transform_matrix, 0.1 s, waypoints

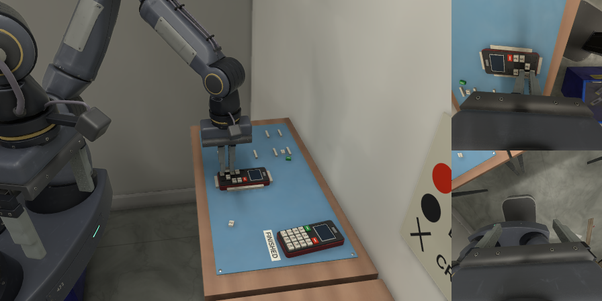R 285 -120 218, 0 0 -100, 0 -100 0, 110. L 438 245 39, 0 0 -100, -96 -29 0, 9. Base. Camera 559 -406 533, -15 81 -56, 99 17 -3
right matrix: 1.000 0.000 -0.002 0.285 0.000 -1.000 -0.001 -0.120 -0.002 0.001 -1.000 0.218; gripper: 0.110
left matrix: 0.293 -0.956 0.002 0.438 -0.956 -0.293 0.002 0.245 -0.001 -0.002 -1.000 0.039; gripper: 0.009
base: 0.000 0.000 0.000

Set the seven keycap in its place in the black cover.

right matrix: 1.000 0.000 -0.001 0.285 0.000 -1.000 -0.001 -0.119 -0.001 0.001 -1.000 0.218
left matrix: 0.305 -0.952 -0.003 0.438 -0.952 -0.305 0.000 0.245 -0.001 0.003 -1.000 0.033; gripper: 0.006
base: -0.001 0.000 0.000
